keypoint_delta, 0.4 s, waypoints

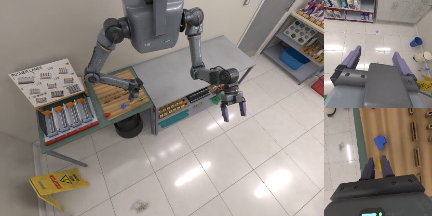R -245 1131 728, -41 88 -25, -52 0 85, 24. L 402 648 331, 26 62 -74, -94 0 -33, 94. Base. Camera 2075, 4 87 50, 100 -4 0

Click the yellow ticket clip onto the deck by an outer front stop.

R501545500499501501500501502 L500500500
